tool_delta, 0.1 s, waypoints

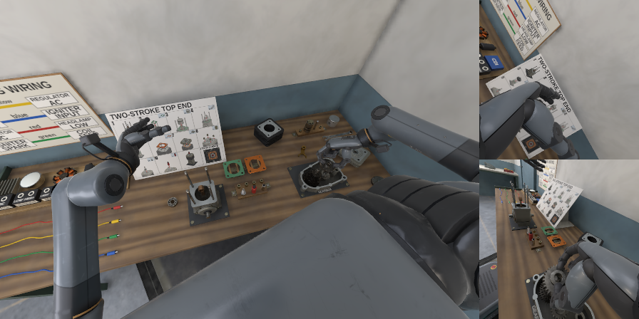R 335 583 364, -16 92 -35, -82 7 56, 13, tips 16 25 109, 26 64 110, 6 45 64, -14 43 56. L -240 381 367, 63 10 77, 74 -40 -55, 96, tips 17 13 122, 29 -106 123, 6 -107 125, -18 -107 121. Base. Camera 738, 0 83 55, 100 0 0

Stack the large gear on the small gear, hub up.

R473488499498500507487t504516493i499483491m500500500r500500500 L500500500 B500500500
